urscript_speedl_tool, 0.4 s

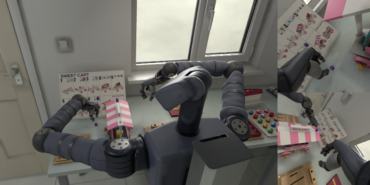R 63 606 925, 0 100 1, -80 -1 60, 22, tips 15 28 125, 23 66 125, 6 65 125, -10 40 66, -22 39 59. L -252 804 994, 1 100 5, -33 5 -94, 15, tips 15 -26 125, 15 -68 126, 7 -44 74, -10 -40 66, -21 -39 60. Base. Camera 868, 1 53 85, 100 -2 0

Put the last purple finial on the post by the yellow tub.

speedl(in_tool([-0.001, -0.002, -0.001, 0.00, 0.00, 0.00]), a=5) # right
rq_move(196) # right
set_thumb([0.000, 0.000, 0.000]) # right
set_index([0.000, 0.000, 0.000]) # right
set_middle([0.000, 0.000, 0.000]) # right
set_ring([0.000, 0.000, 0.000]) # right
set_little([0.000, 0.000, 0.000]) # right
speedl(in_tool([-0.001, 0.002, 0.005, 0.00, 0.00, 0.00]), a=5) # left
rq_move(216) # left
set_thumb([0.000, 0.000, 0.000]) # left
set_index([0.000, 0.000, 0.000]) # left
set_middle([0.000, 0.000, 0.000]) # left
set_ring([0.000, 0.000, 0.000]) # left
set_little([0.000, 0.000, 0.000]) # left
set_base([0.000, 0.000, 0.000])
